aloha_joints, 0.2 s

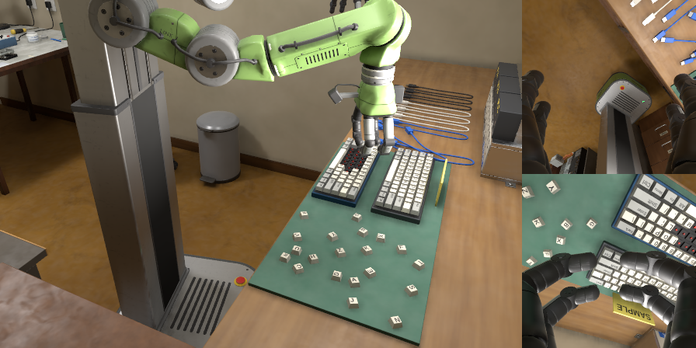R joints -9 -17 71 54 131 133 36, 497 -130 961, 4 1 -100, -24 97 0, 20, tips 18 -18 131, 18 18 131, -18 18 131, -18 -18 131. L joints 39 -5 96 27 107 163 -168, 425 476 1116, 0 0 -100, 56 -83 0, 126, tips 18 74 147, 18 -74 147, -18 -74 147, -18 74 147. Torso joints 799. Base. Camera 429 -938 1378, -17 84 -52, 98 20 0
[0.682, -0.081, 1.675, 0.466, 1.869, 2.839, -2.927, 1.00, 0.018, 0.074, 0.147, 0.018, -0.074, 0.147, -0.018, -0.074, 0.147, -0.018, 0.074, 0.147, -0.155, -0.301, 1.239, 0.945, 2.291, 2.322, 0.633, 0.15, 0.018, -0.018, 0.131, 0.018, 0.018, 0.131, -0.018, 0.018, 0.131, -0.018, -0.018, 0.131, 0.799, 0.000, 0.000, 0.000]

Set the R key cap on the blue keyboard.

[0.684, -0.087, 1.681, 0.466, 1.868, 2.840, -2.930, 1.00, 0.018, 0.074, 0.147, 0.018, -0.074, 0.147, -0.018, -0.074, 0.147, -0.018, 0.074, 0.147, -0.125, -0.360, 1.178, 1.016, 2.358, 2.225, 0.631, 0.16, 0.018, -0.018, 0.131, 0.018, 0.018, 0.131, -0.018, 0.018, 0.131, -0.018, -0.018, 0.131, 0.799, 0.000, 0.000, 0.000]
